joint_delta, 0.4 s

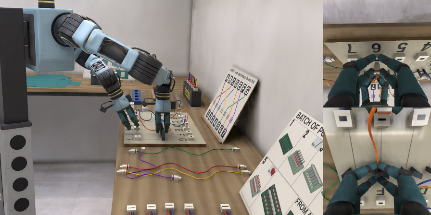R joints 52 52 -76 99 65 -78 -12, 445 -237 41, 0 0 -100, 51 86 0, 0, tips 19 -6 130, 19 9 130, -19 8 130, -19 -8 130. L joints 59 -6 -103 92 30 -78 -13, 342 -165 60, 42 -21 -88, 52 85 4, 3, tips 18 10 132, 19 -10 131, -19 -13 132, -19 12 132. Torso joints 760. Base. Camera -449 -1480 509, 56 79 -24, 82 -57 3

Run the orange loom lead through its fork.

Rt500503499i500492497m500493497r500507497 L494498494489494509501499t500500500i500500500m500538475r500463475 B500500500
